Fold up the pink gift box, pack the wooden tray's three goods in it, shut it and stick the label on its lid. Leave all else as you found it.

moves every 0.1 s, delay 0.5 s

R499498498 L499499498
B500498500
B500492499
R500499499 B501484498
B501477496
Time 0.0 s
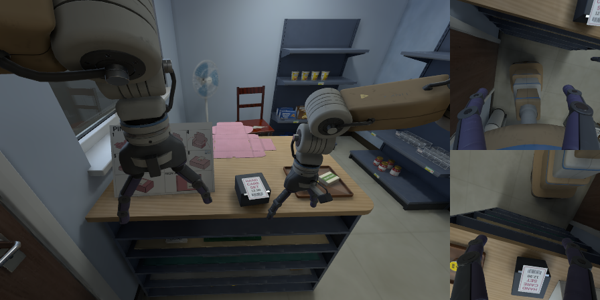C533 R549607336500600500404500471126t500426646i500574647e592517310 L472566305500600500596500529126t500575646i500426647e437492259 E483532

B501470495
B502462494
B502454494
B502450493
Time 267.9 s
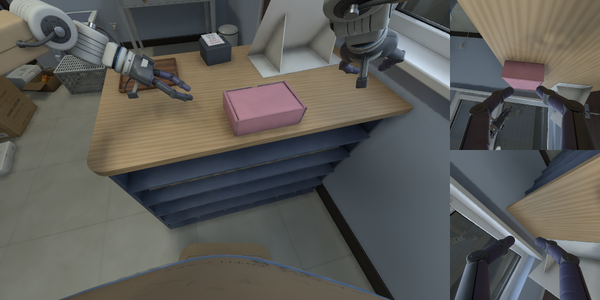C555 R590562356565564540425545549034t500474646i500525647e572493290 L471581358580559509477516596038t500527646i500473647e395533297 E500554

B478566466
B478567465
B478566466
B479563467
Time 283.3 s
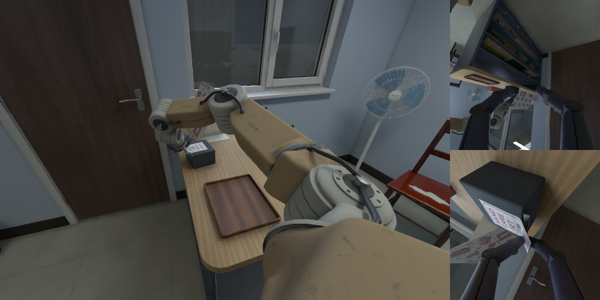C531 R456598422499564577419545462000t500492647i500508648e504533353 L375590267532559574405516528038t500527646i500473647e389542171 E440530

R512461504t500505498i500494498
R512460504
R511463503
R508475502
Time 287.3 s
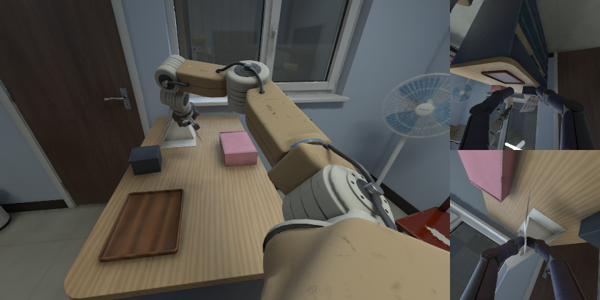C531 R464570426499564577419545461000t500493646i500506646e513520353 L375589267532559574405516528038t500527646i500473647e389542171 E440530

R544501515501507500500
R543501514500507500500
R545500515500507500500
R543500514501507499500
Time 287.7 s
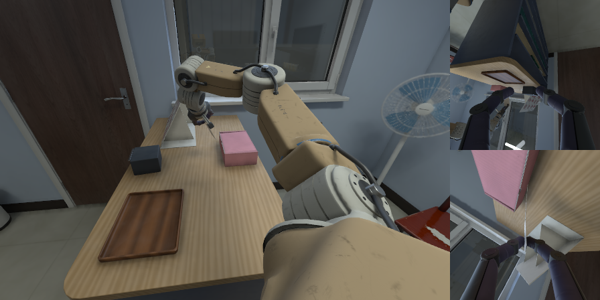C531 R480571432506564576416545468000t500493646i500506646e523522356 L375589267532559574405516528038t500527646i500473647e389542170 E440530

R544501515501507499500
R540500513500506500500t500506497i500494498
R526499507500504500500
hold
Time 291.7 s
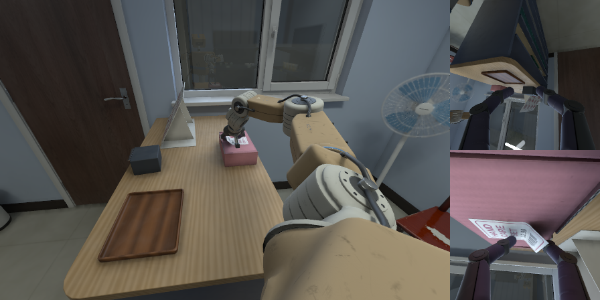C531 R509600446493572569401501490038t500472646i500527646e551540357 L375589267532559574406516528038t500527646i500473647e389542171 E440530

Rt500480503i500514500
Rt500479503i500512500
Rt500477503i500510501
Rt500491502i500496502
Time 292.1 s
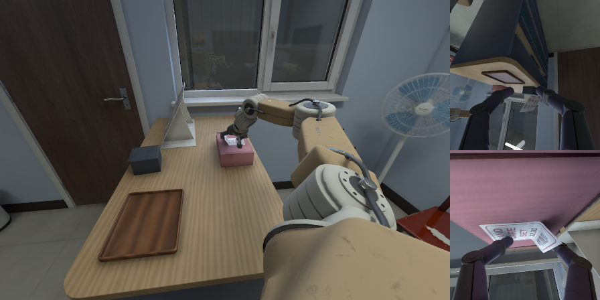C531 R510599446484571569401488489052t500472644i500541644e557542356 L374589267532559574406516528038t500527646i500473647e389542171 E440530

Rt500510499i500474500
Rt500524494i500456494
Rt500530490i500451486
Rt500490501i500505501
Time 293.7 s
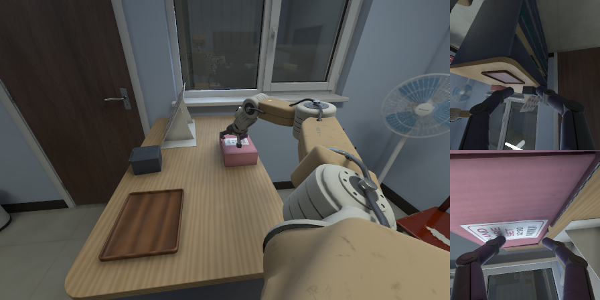C531 R509599446482570569402487488063t500458646i500538646e557542357 L375590268532559574406516528038t500527646i500473647e389542172 E440530

R497488491501500489500t500512499i500495500
R493495488501500488500t500512500i500495500
R494501488501500490500t500501500i500499500
R499506491501500494500t500506498i500487496
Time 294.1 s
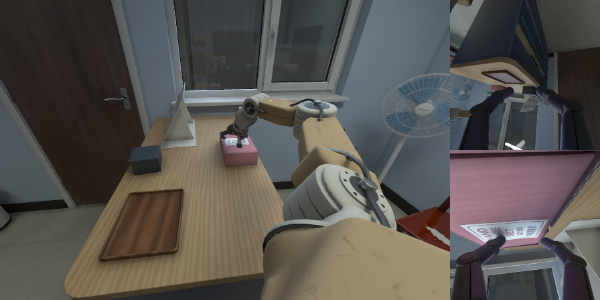C531 R510598446482571568402487489058t500459646i500534646e558542356 L375590267532559574406516528038t500527646i500473647e389542171 E440530

R501510493t500503500i500497500
R502511495500500502500t500512497i500487496
R501509498499500504500t500519493i500477490
R500504499500500500500t500502500i500497500
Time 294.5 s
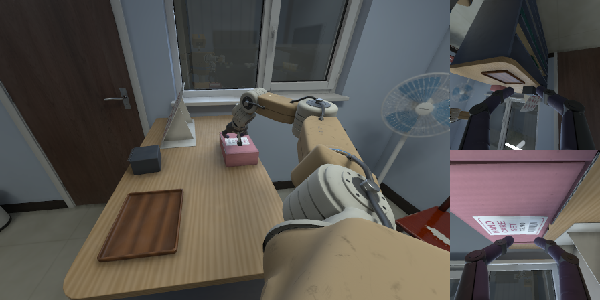C531 R510596443490572569401498489033t500474646i500524646e556541356 L374589267532559574406516528038t500527646i500473647e389542171 E440530

R500501498500500495500t500493503i500510504
R499495500t500487506
R501490505500500500500t500488505i500511504
R499492517500500502500i500509502
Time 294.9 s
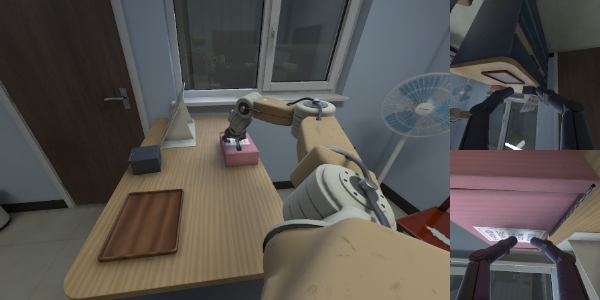C531 R510600440493572569401502489020t500480645i500517645e556542356 L375589267532559574405516528038t500527646i500473647e389542171 E440530

R497497526500500502500t500500499i500503501
R497504519500500503500t500503499i500501500 L500499498
R499506506500500504500i500499500
R502505499500500499500
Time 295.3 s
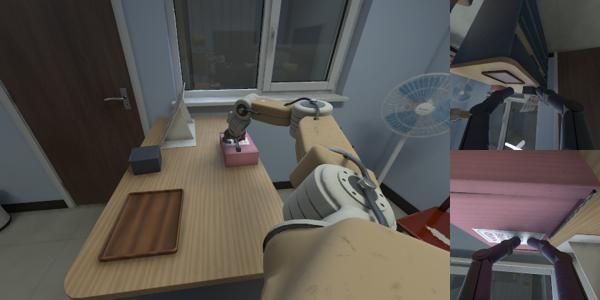C531 R510600441496572569401505489015t500482645i500514645e555541357 L374590267532559574406516528038t500527646i500473647e389542171 E440530

R501504499500500494500t500502500
R502498499500500496500
R507492499500500501500
R521492501
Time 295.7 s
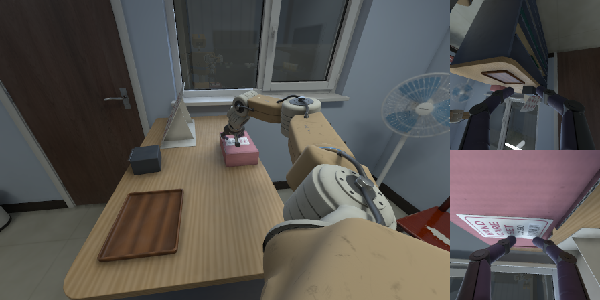C531 R509600449493572569401501489027t500478646i500521647e549540358 L374589267532559574405516528038t500527646i500473647e389542171 E440530

R531496501
R523503500500500503500
R508507499499500504500
R501505499500500499500
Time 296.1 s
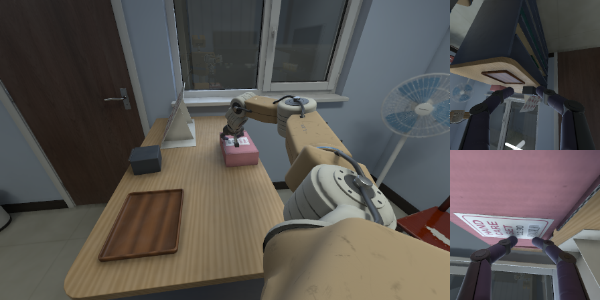C531 R509600450496572569401505489024t500479646i500520647e547540359 L374590268532559574406517528038t500527646i500473647e389542171 E440530

R500504498500500494500t500499500
R500498496
R502493492499500501500
R504493480
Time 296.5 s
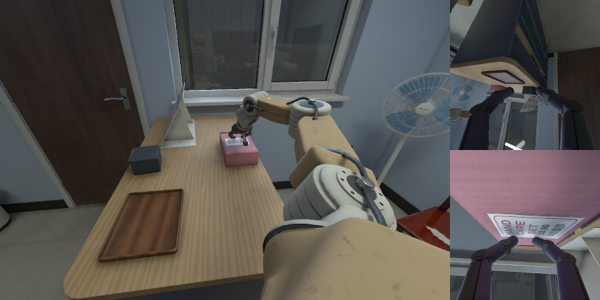C531 R518600450493572569401501489024t500480646i500520647e554542357 L374589267532559574405516528038t500527646i500473647e389542171 E440530

R505497470
R503503477500500503500
R501507490499500504500
R500505498500499499500
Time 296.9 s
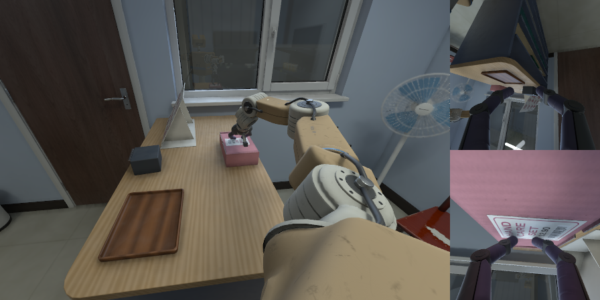C531 R518600450496572570401505489023t500479646i500519646e554542357 L374590268532559574406517528038t500527646i500473647e389542171 E440530

R500505498500499494500t500501500
R500504498499500494500t500501500
Rt500502500
R502503498499500499500
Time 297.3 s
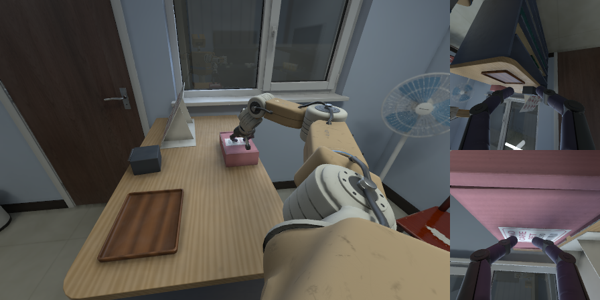C531 R519600442493571570401501489024t500479646i500520647e563544354 L374589267532559574405516528038t500527646i500473647e389542171 E440530

R503503498i500503501
hold
R502497497499500501500t500501500
R499492496499500502500
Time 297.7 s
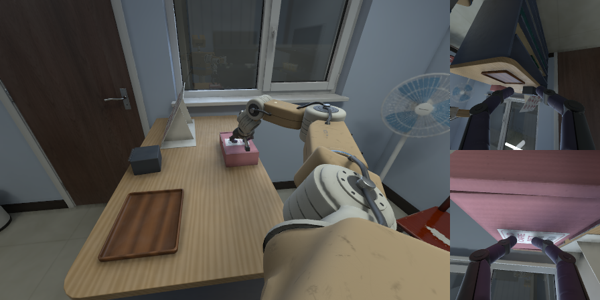C531 R519600442496571570401505489024t500478646i500518646e561544355 L374590268532559574406516528038t500527646i500473647e389542172 E440530

R493493493499500502500i500502501
R489498490t500499500i500500501
R492504492500500503500i500499500
R498507496500500504500
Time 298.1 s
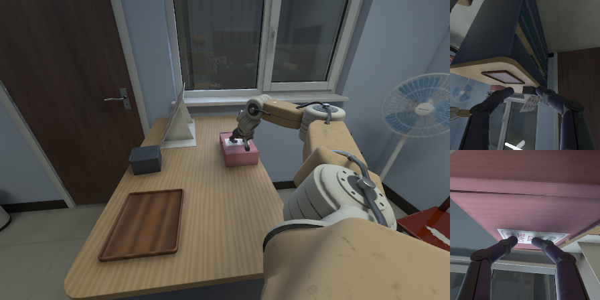C531 R519600442496571570401505489023t500480646i500519646e561544355 L374589268532559574405516528038t500527646i500473647e389542171 E440530

R501505498500500499500
R500504498500500494500
R500504498500500494500
hold
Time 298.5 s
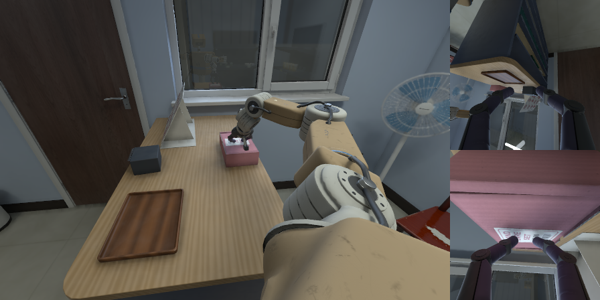C531 R516599439494572569401503489024t500480646i500521647e561543354 L374589267532559574405516528038t500527646i500473647e389542171 E440530

hold
Rt500501500i500502501
Ri500502501
Ri500502501
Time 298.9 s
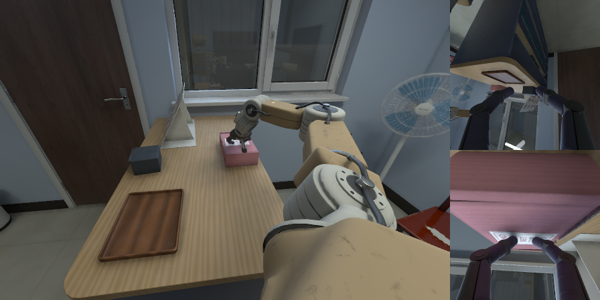C531 R515600439495571570401504489024t500479646i500520646e561543355 L374589268532559574405516528038t500527646i500473647e389542172 E440530

hold
Ri500503501
Re498502501
Ri500503502
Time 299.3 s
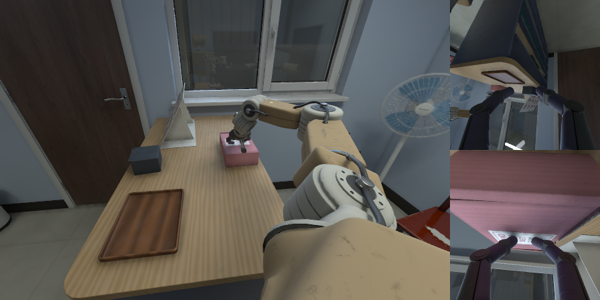C531 R515600439496571570401505489023t500479646i500519646e560543355 L374589268532559574405516528038t500527646i500473647e389542171 E440530

Re498502501
hold
Re497501501
Ri500504502e497501501
Re497501501
Re497501501
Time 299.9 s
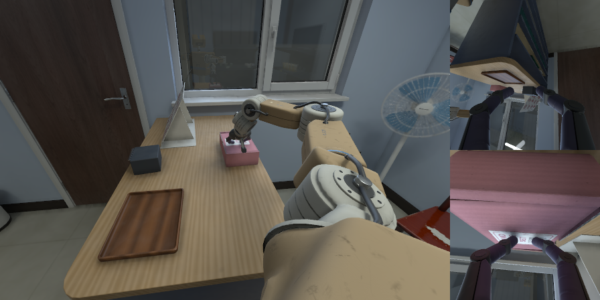C531 R515600439496571571401505489023t500480646i500519646e560543355 L374589268532559574406516528038t500527646i500473647e389542171 E440530

Re497512501 Le500500502
hold
Ri500505502e498514500 Le500500503
Ri500506502
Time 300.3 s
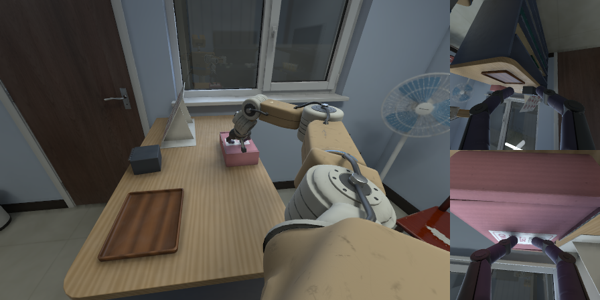C531 R515600439496571570401505489023t500479646i500519646e561544355 L374589268532559574406516528038t500527646i500473647e389542171 E440530

Re497513500 Le501500503
Re496515500
R502504499e496516500
Rt500499500i500506502e496518500
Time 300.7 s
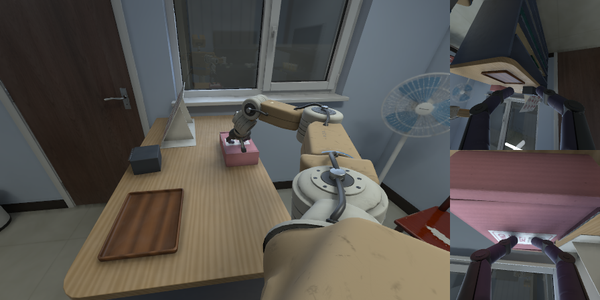C531 R515600439496571570401505489022t500480646i500518646e560545355 L374589268532559574405516528038t500527646i500473647e389542171 E440530

R503491498503500501500t500487500i500520501
R503471497509500503500i500523500
R498456487512500504500i500516499
R492459471509499504500i500502499
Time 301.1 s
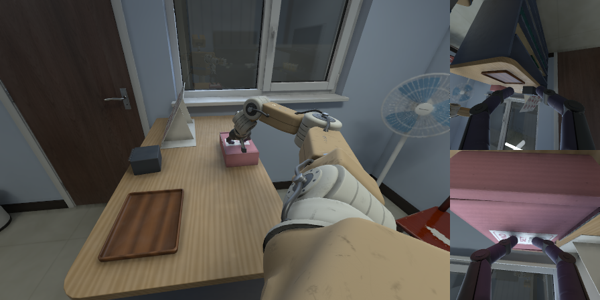C531 R515600439496571570401505489024t500480646i500520647e560550355 L374589268532559574405516528038t500527646i500473647e389543172 E440530

R490465462505499503500i500495500e505457491
R490469460i500494500e499474495
R489471460498500499500e492472496
R489470459496500498500e482453491
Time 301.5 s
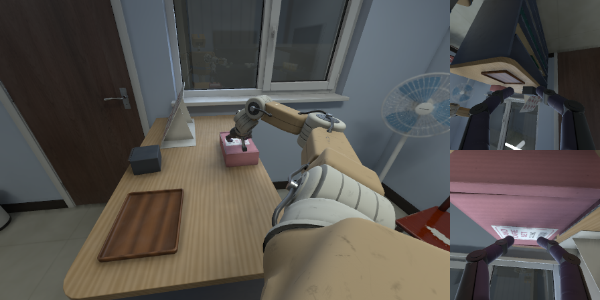C531 R516595439495567574401504490046t500470646i500533648e563547353 L374589267532559574406516528038t500527646i500473647e389542171 E440530

R488469458492500497500e473436482
R487469458487500495500e468433474
R490477468488500495500e473453478
R495488485e486479489
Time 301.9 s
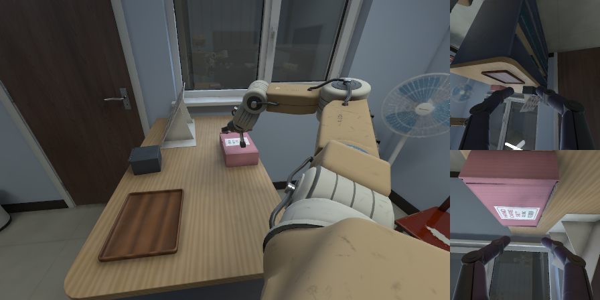C531 R511580426492559580401501489052t500467646i500535647e567527350 L374589267532559574406516528038t500527646i500473647e389543171 E440530

R500496497
hold
hold
hold
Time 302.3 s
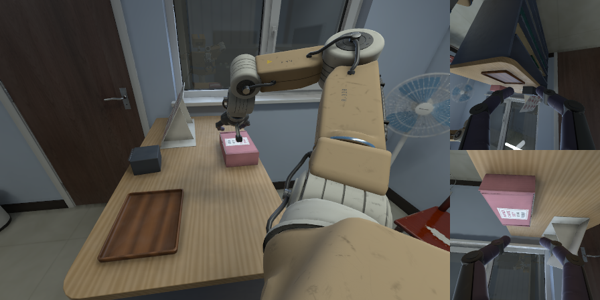C531 R506568409495568573401505489050t500467646i500533647e558504342 L374590267532559574406516528038t500527646i500473647e389543171 E440530

R508509513500500501500t500507500i500492500
R515521527t500512500i500488500
R519527533500500501500t500512500i500488500
R519526532500500501500t500508498i500488497
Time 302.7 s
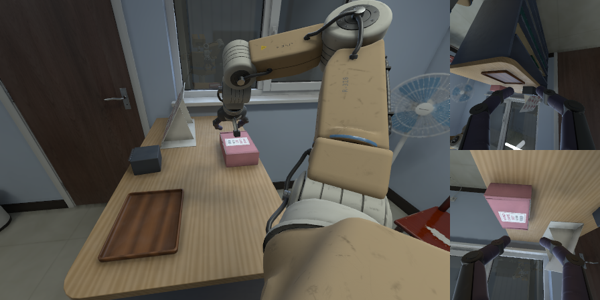C531 R504566405496572570401506489050t500467646i500533647e555498339 L374590267532559574406516528038t500527646i500473647e389543171 E440530

R520526532t500503500i500496500
R520526532501500501500t500508497i500488496
R519526533t500498501i500501501
R518527531501500501500t500499501i500502501
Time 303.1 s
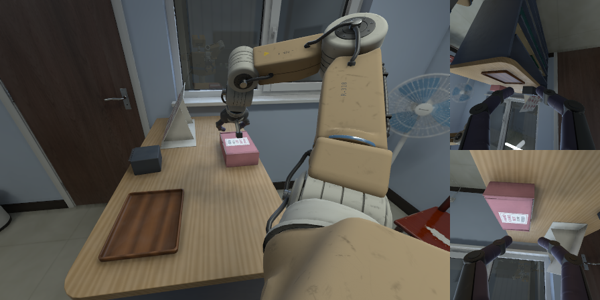C531 R507571411496572569401505489039t500472646i500528647e558504343 L374590268532559574405516528038t500527646i500473647e389543172 E440530

R514532523
R509536513e497523509
R505527505e496517507
R503515500501500498500
